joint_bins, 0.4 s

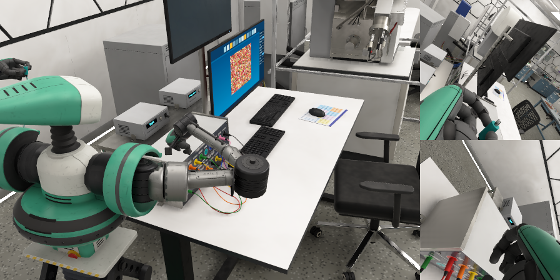R joints 78 68 -72 130 70 -55 -16, 444 -135 285, 46 -16 -87, 30 95 -1, 8, tips 18 31 106, 18 64 108, 7 44 74, -10 40 66, -21 39 60. L joints 99 115 -58 109 153 -66 40, 305 370 619, 14 -95 -26, -99 -15 -1, 1, tips 18 -35 106, 19 -57 107, 6 -45 62, -10 -44 55, -22 -42 50. Torso joints 348. Base. Camera -704 -723 1031, 81 34 -48, 35 -93 -6

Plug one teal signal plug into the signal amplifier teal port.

128 128 128 128 128 128 128 23 128 128 128 128 128 128 128 128 128 128 128 128 128 128 128 128 128 128 128 128 128 128 0 128 128 128 128 128 128 128 128 128 128 128 128 128 128 128 128 104 71 139
